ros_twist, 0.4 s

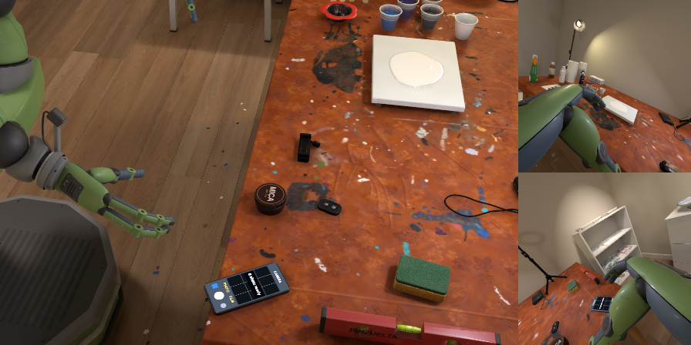R 587 -260 192, 70 48 -53, 57 -82 2, 118, tips 15 -28 141, 23 110 144, 6 110 144. L 562 372 220, 70 -39 -60, -62 -75 -24, 118, tips 15 27 141, 23 -110 144, 6 -110 144. Camera 873 -955 953, -10 72 -69, 99 16 2

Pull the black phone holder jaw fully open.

right_twist: {linear: {x: 0.000, y: 0.000, z: 0.000}, angular: {x: 0.00, y: 0.00, z: 0.00}}
right_gripper: {position: 0.099}
right_thumb: {thumb_x: 0.000, thumb_y: 0.000, thumb_z: 0.000}
right_index: {index_x: -0.013, index_y: 0.000, index_z: 0.000}
right_middle: {middle_x: -0.005, middle_y: -0.146, middle_z: -0.053}
left_twist: {linear: {x: 0.000, y: 0.000, z: 0.000}, angular: {x: 0.00, y: 0.00, z: 0.00}}
left_gripper: {position: 0.118}
left_thumb: {thumb_x: 0.000, thumb_y: 0.000, thumb_z: 0.000}
left_index: {index_x: 0.000, index_y: 0.000, index_z: 0.000}
left_middle: {middle_x: 0.000, middle_y: 0.000, middle_z: 0.000}
